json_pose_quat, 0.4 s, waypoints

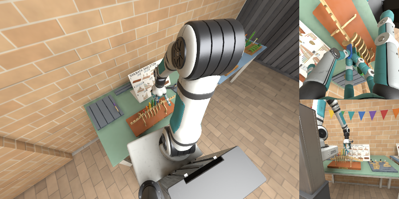R 408 -97 239, 1 0 -100, -19 98 -1, 3, tips 0 -9 146, 98 -32 141, 6 8 147, -6 8 146, -100 -32 140. Base. Camera 6 157 913, 51 -23 -83, -41 -91 0
{"arm": {"position": [0.408, -0.097, 0.239], "rotation": [0.004, -0.098, 0.995, -0.003], "gripper": 0.003, "thumb": [0.000, -0.009, 0.146], "index": [0.098, -0.032, 0.141], "middle": [0.006, 0.008, 0.147], "ring": [-0.006, 0.008, 0.146], "little": [-0.100, -0.032, 0.140]}, "base": [0.000, 0.000, 0.000]}

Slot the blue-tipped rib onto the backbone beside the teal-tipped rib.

{"arm": {"position": [0.408, -0.097, 0.229], "rotation": [0.005, -0.098, 0.995, -0.003], "gripper": 0.000, "thumb": [0.002, 0.003, 0.138], "index": [0.099, -0.033, 0.141], "middle": [-0.002, 0.001, 0.141], "ring": [0.005, -0.005, 0.136]}}
